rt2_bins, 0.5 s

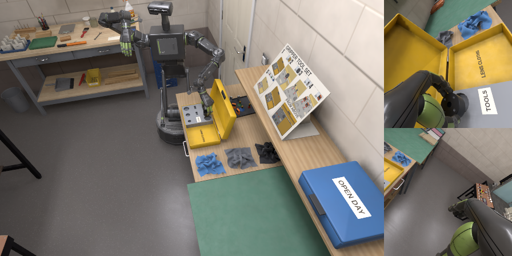R 406 -213 505, 0 0 -100, 100 0 0, 96, tips 15 -12 123, 21 106 124, 4 106 125, -13 107 122, -28 104 102. L 629 297 100, 0 0 -100, -83 -57 0, 43, tips 15 -16 124, 24 -73 125, 6 -75 125, -10 -43 56, -22 -42 51. Base. Camera 2005 266 1397, -68 -4 -73, 0 100 -6

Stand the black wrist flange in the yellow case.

0 128 128 128 128 128 128 0 128 128 128 128 128 128 128 128 128 128 128 128 128 128 128 131 131 124 128 128 128 180 128 128 128 128 128 128 128 128 128 128 128 128 128 128 128 128 128 128
